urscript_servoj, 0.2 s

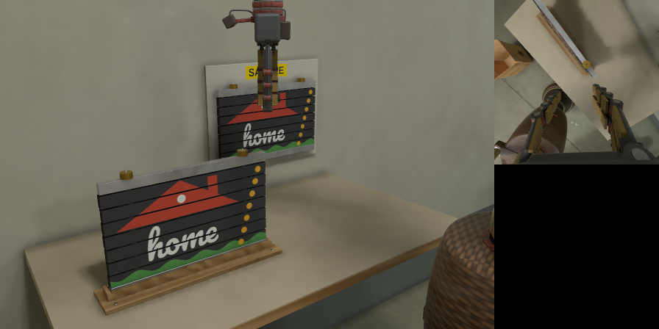R joints -3 1 22 89 0 68 149, 567 33 399, 1 0 -100, 57 -82 0, 70. Torso joints 209. Base. Camera 20 820 538, 59 -76 -29, -80 -61 -2
servoj([-0.0577, 0.0248, 0.3767, 1.5490, 0.0040, 1.1785, 2.5962])
rq_move(120)
set_torso([0.209])
set_base([0.000, 0.000, 0.0000])

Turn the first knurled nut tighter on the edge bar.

halt
